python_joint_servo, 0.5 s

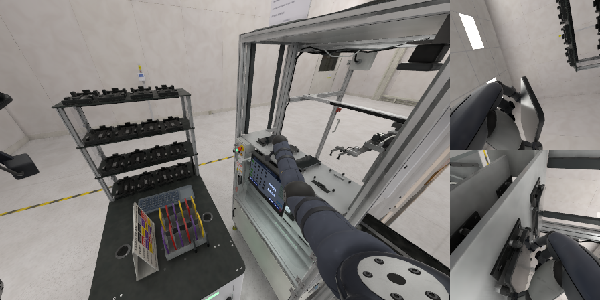R joints 55 33 14 37 -24 -43 -32, 642 -744 343, -14 -79 -60, 98 -17 0, 47, tips 15 5 125, 15 89 125, 6 45 63, -10 42 56, -22 41 51. L joints 71 13 -23 121 -14 -100 -41, 559 240 776, 64 75 -18, -74 52 -43, 46, tips 16 -5 124, 16 -89 125, 6 -45 63, -10 -42 56, -22 -42 51. Torso joints 939. Base. Head -29 32. Camera 130 -44 823, 75 -41 -52, -48 -88 0
right.servo_j([0.966, 0.570, 0.238, 0.650, -0.415, -0.757, -0.551])
right.gripper.move(0.047)
right.move_thumb(0.015, 0.005, 0.125)
right.move_index(0.015, 0.089, 0.125)
right.move_middle(0.006, 0.045, 0.063)
right.move_ring(-0.010, 0.042, 0.056)
right.move_little(-0.022, 0.041, 0.051)
left.servo_j([1.242, 0.221, -0.394, 2.117, -0.247, -1.740, -0.713])
left.gripper.move(0.046)
left.move_thumb(0.016, -0.005, 0.124)
left.move_index(0.016, -0.089, 0.125)
left.move_middle(0.006, -0.045, 0.063)
left.move_ring(-0.010, -0.042, 0.056)
left.move_little(-0.022, -0.042, 0.051)
torso.move(0.939)
base.move(0.000, 0.000, 0.000)
head.move(-0.498, 0.550)

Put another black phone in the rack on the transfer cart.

right.servo_j([0.838, 0.567, 0.323, 1.019, -0.238, -0.934, -0.731])
right.gripper.move(0.032)
right.move_thumb(0.016, 0.031, 0.123)
right.move_index(0.017, 0.062, 0.123)
right.move_ring(-0.011, 0.043, 0.056)
right.move_little(-0.022, 0.042, 0.051)
left.servo_j([1.242, 0.221, -0.393, 2.122, -0.247, -1.744, -0.714])
left.gripper.move(0.031)
left.move_thumb(0.016, -0.032, 0.121)
left.move_index(0.017, -0.062, 0.123)
left.move_middle(0.007, -0.045, 0.063)
left.move_ring(-0.011, -0.042, 0.056)
head.move(-0.496, 0.549)
